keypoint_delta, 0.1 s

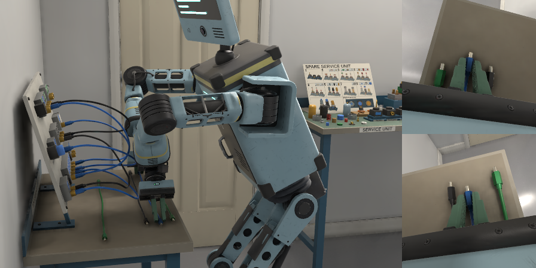R -242 652 2093, -18 71 68, 97 1 24, 13. L -123 655 1606, 15 71 -69, -98 1 -21, 13. Base. Camera 674, 0 23 97, 100 -1 0

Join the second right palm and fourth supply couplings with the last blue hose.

R514468505499505490473506487 L526484505501499500476498491 B500500500
